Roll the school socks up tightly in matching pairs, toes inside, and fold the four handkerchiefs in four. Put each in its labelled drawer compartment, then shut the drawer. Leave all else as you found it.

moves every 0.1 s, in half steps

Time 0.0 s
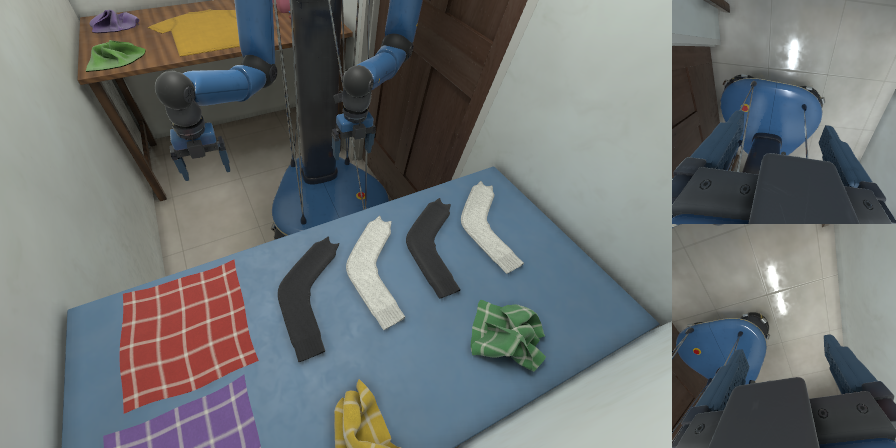C553 R419654408500600500406500467094e449620478 L517669446500600500405500467094e552621517

hold
R500494500 L500494500
R500482500e500482500 L500482500e500482500
R500466500e500464502 L500466500e500464500
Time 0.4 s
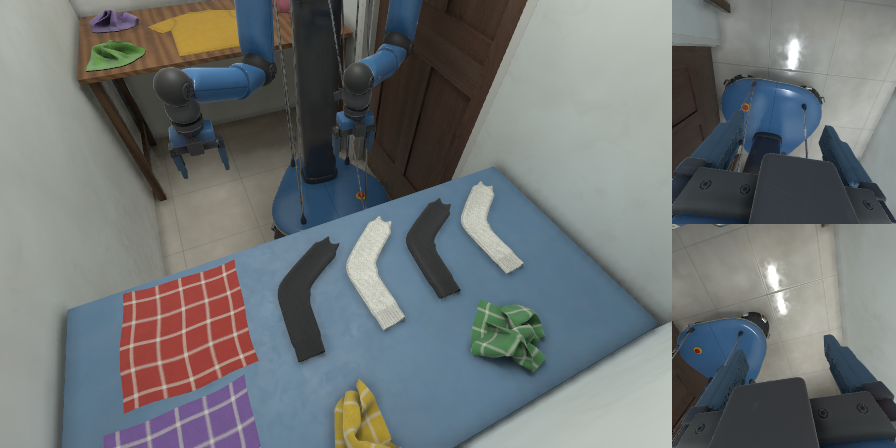C553 R419651408500600500406500467094e449619478 L517665446500600500405500467094e552619517

R500454500e500456500 L500454500e500456500
R500448502e500458498 L500448500e500458498
R500452500e500460498 L500452500e500460498
R500460500e500460500 L500460500e500460500
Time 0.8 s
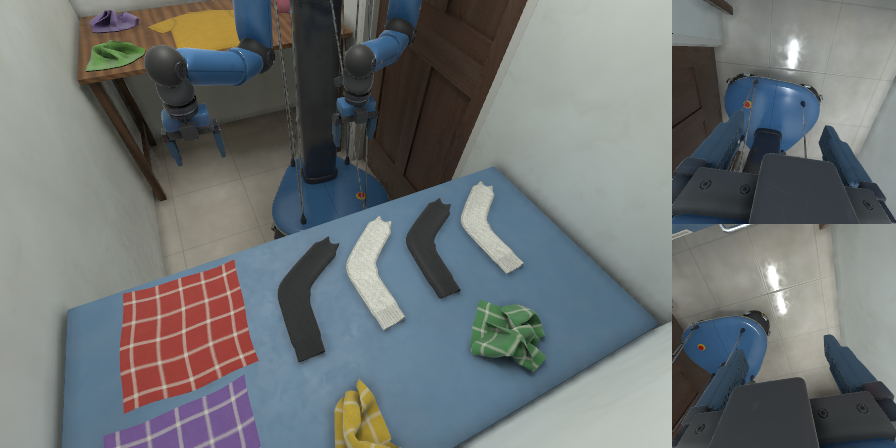C553 R419641408500600500406500467094e449609477 L517655446500600500405500467094e552610517

R500460500e500460500 L500460500e500460500
R500464500e500460502 L500464502e500460502
R500476500e501464504 L500476502e500462502
hold
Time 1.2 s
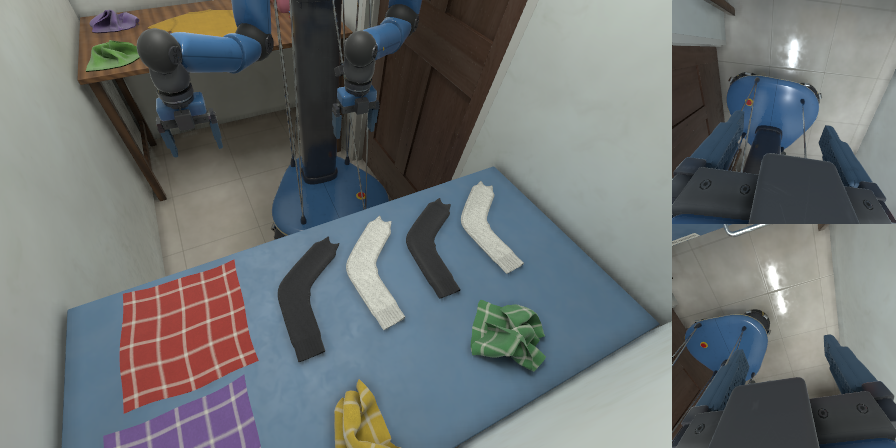C553 R419634408500600500406500467094e449601478 L517648446500600500405500467094e552601517

hold
hold
hold
hold
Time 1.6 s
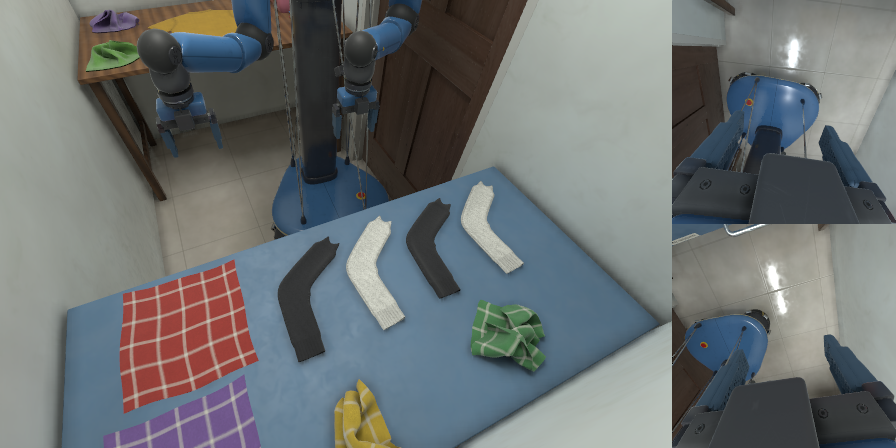C553 R419634408500600500406500467094e449600478 L517649446500600500405500467094e552601517

B501500500
B504500501
B509500502
B515500503
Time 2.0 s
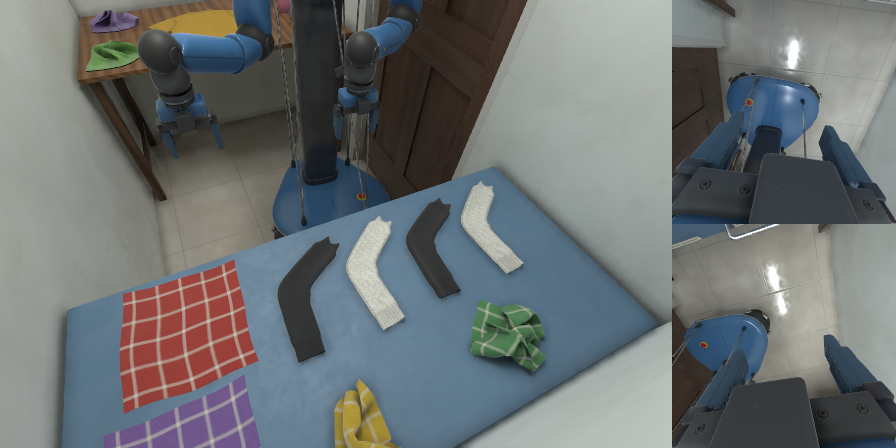C553 R421634405500600500406500467094e450600476 L518648444500600500406500467094e553601515

B521500503
B526500504
B529500505
B533500506
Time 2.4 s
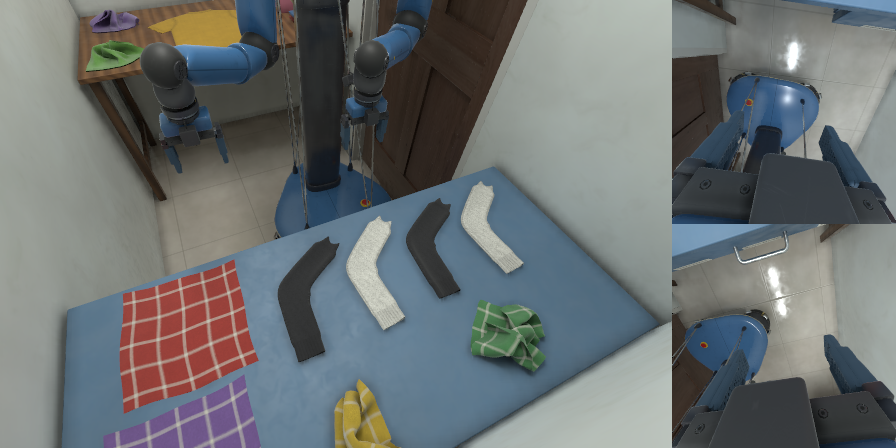C553 R425634394500600500406500466094e454600465 L522649434500600500406500466094e557601506

B536500506
B538501507
B538501507
B539500507
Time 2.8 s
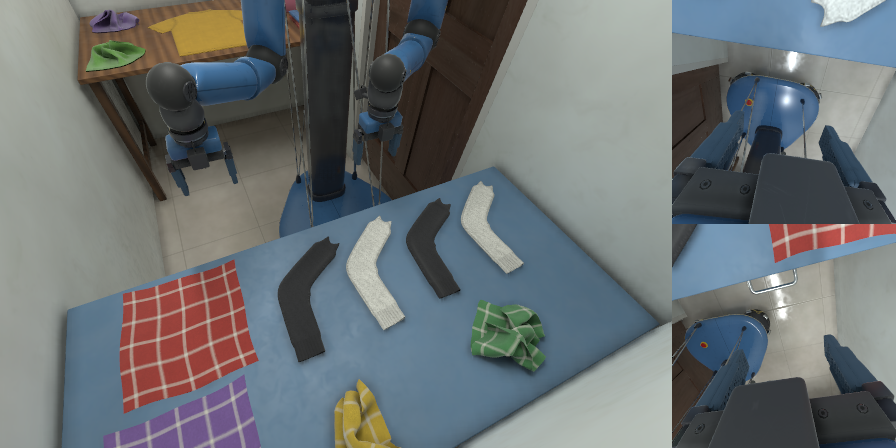C553 R435634375500600500407500463094e461600448 L531649417500600500407500464094e563601491

B539500507
B538500507
B536500506
B534500505
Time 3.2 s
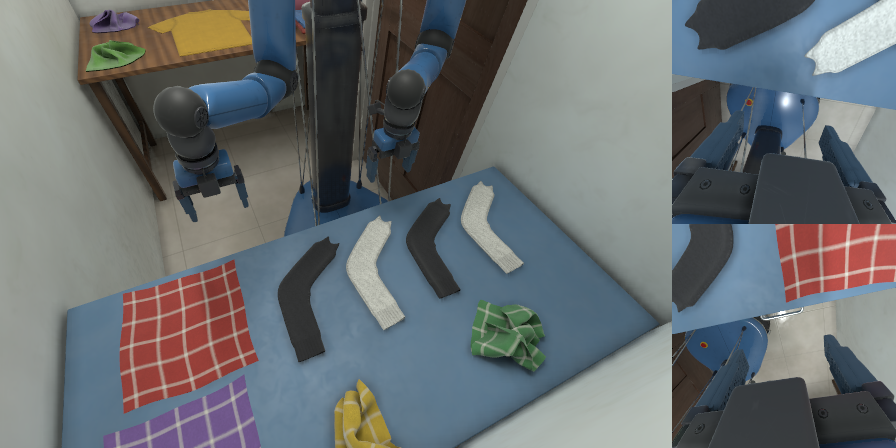C553 R443634360500600500408500462094e468600432 L538649404500600500408500462094e569601477

B530500505
B525500505
B521500504
B516500503
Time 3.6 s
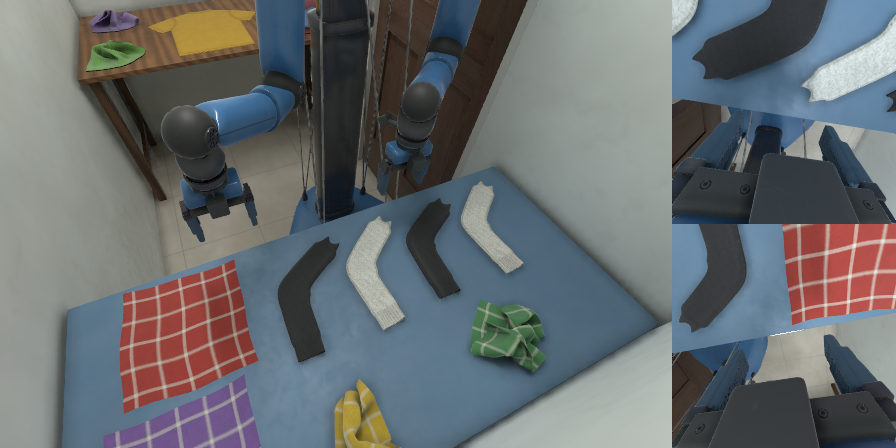C553 R449634348500600500408500460094e474600420 L544649393500600500408500461094e574601467

B511500502
hold
hold
hold
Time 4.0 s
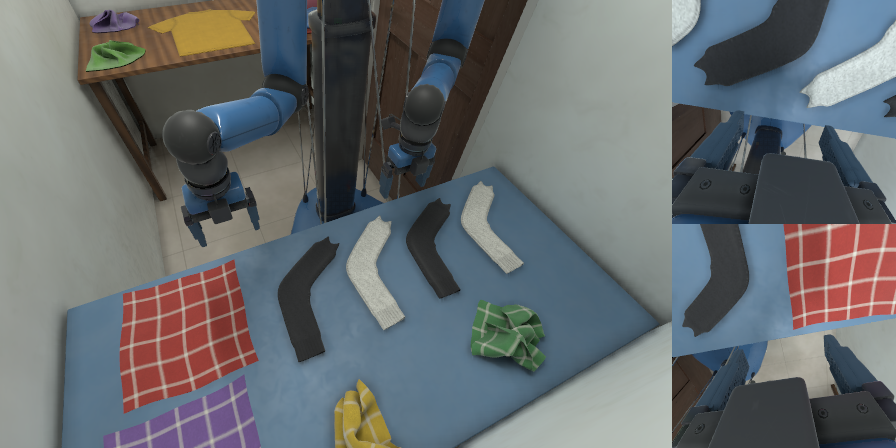C553 R450634345500600500408500460094e475600417 L545649391500600500408500460094e575601464

hold
hold
hold
hold
